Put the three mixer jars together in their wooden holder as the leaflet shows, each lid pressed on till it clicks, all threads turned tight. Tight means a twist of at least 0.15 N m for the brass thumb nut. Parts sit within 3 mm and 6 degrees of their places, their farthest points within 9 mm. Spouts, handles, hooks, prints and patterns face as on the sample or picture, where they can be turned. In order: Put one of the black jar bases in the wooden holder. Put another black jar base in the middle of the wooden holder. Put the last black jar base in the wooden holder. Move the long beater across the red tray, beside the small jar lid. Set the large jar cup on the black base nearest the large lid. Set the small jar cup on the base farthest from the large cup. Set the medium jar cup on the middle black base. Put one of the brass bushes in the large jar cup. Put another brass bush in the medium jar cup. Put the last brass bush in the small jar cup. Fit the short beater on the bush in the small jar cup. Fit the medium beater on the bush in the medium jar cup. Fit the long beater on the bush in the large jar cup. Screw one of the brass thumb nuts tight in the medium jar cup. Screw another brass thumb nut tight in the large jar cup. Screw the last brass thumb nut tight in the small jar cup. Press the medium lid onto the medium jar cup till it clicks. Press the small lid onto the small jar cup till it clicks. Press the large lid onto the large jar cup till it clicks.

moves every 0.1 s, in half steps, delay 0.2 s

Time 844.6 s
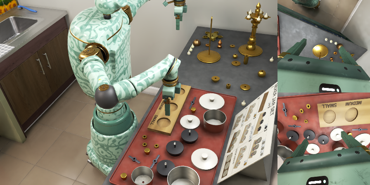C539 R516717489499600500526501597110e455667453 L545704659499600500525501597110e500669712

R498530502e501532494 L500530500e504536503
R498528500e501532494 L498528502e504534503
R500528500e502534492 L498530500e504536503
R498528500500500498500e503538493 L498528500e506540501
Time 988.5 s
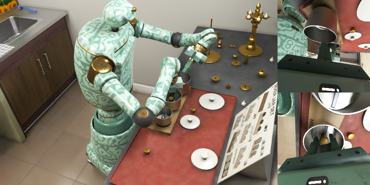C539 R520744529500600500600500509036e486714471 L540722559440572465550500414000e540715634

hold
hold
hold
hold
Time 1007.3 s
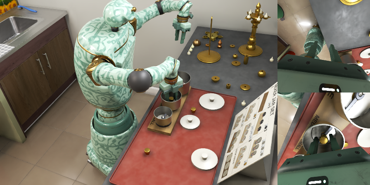C539 R521744529500600500589500546036e486664471 L542720639487599492555500416040e518690701

R500448502 L502498574509500485500
R502440498500498500505 L501498547506500491500
R516444493500488500500 L502498523
R533456486500476500500 L500500508502500498500
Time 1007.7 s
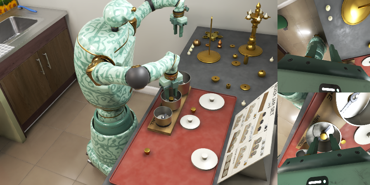C539 R521736530500600500589500546036e484660471 L543720657499600499555499417040e503688712

R554474482500466502500
R568492477500462502500 L500500500
R570512475500462500500
R568526475500462498500
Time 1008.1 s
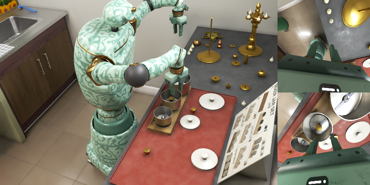C539 R529728527500600500579500561041e483658472 L543720659500600500556500417040e501688713

R560542477500462498500
R551556481500460500500
R537566487500460500500
R526572491500462498500
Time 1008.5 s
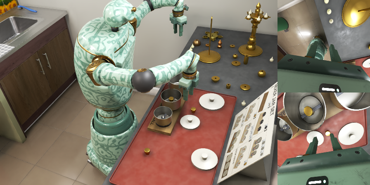C539 R543735522500600500559500581041e489666473 L543720659500600500556500417040e501688713

R515562495500470498500
R504544499500474498500
R500522500498456498500
R498508500500432498500
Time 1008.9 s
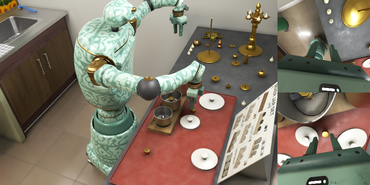C539 R548749520499600500535500594041e494679474 L543720659500600500556500417040e501688713

R500500500500420500500
R498500500500418500500
R500500502500420500500
R500498500500428500500
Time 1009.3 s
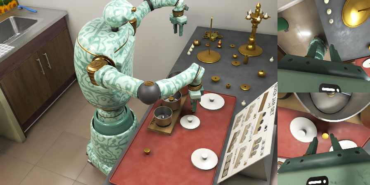C539 R548750520500600500490500600041e494682473 L543720659500600500556500417040e501688713

R500498500500452500500
R498498500500478500500
hold
R498500500
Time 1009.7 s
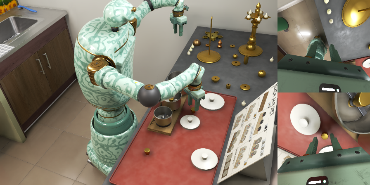C539 R548750520500600500450500586041e493686473 L543720659500600500556500417040e501688713

hold
hold
R502510502
R505520507
R505536507
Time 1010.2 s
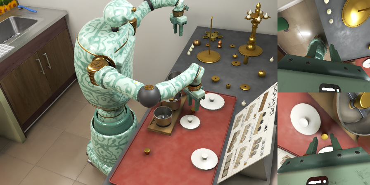C539 R548750520500600500449500586041e494687473 L543720659500600500556500417040e501688713

R501542504
R498538500
R500524500
R500512500
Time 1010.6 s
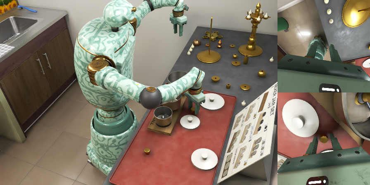C539 R549757521500600500449500586041e495690474 L543720659500600500556500417040e501688713

hold
hold
R500504500500500500460
hold
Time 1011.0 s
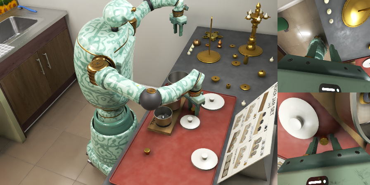C539 R549759521500600500449500586041e495692474 L543720659500600500556500417040e501688713

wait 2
R500500500
R503488505500496500500
R508468512500490500500
R519444526500478500500
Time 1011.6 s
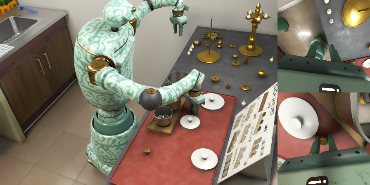C539 R549759521500600500449500586025e495692474 L543720659500600500556500417040e501688713

R528430542500468500500
R534426556500462500500
R529428559500460500500
R522428563500460500500
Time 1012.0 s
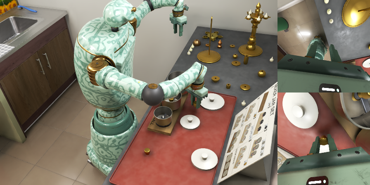C539 R552750526500600500437500577025e498687479 L543720659500600500556500417040e501688713

R511430569500460500500
R494436574500460500500
R475446575500460500500
R452462570500460500500
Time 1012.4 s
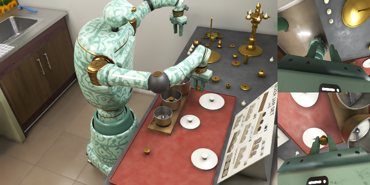C539 R557735539500600500417500556025e505680490 L543720659500600500556500417040e501688713

R433480562500462500500
R421496550500462500500
R419508539502464500500
R434512526502472502500
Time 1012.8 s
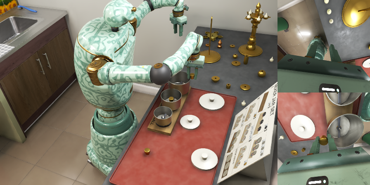C539 R548727554500600499405501530025e507675495 L543720659500600500556500417040e501688713

R453510513502474502500
R476506506500448502500
R491502502500416502500
R498500502500398502500e507550503
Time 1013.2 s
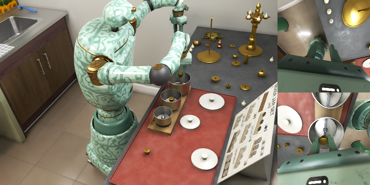C539 R535729560500600500400500508025e506676494 L543720659500600500556500417040e501688713

R500500500502394500500
R498500500502394500500
R498500500500396500500
R498500502500396500500
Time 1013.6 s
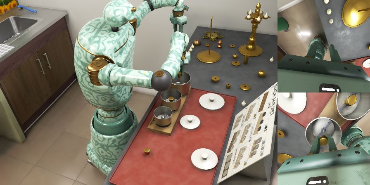C539 R534729560500600500417500444025e507685494 L543720659500600500556500417040e501688713

R500498500500394500500e504544511
R500498500500394500500e502532509
R500500500500394500500e499516504
R498500500500396500500e500500500
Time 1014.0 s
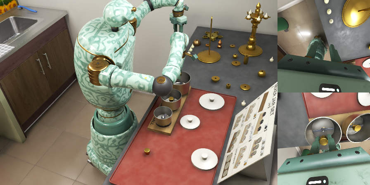C539 R534729560500600500479500402025e508693496 L543720659500600500556500417040e501688713

R498498500502394500500e500498498
R500498500502396500500e500502500
R500498500502394500500e500500502
R498500502500394500500e500498500
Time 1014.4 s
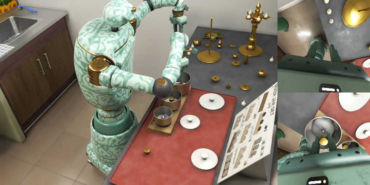C539 R534729560500600500552500415025e508695496 L543720659500600500556500417040e501688713

R498500500500400500500e500496500
R500498500500438500500
R498498500500474500500
hold
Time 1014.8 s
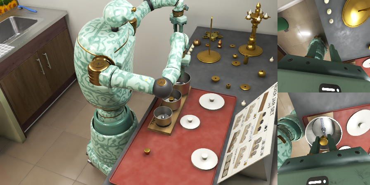C539 R534729560500600500596500472025e508695496 L543720659500600500556500417040e501688713

hold
hold
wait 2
R500512500
R502526500
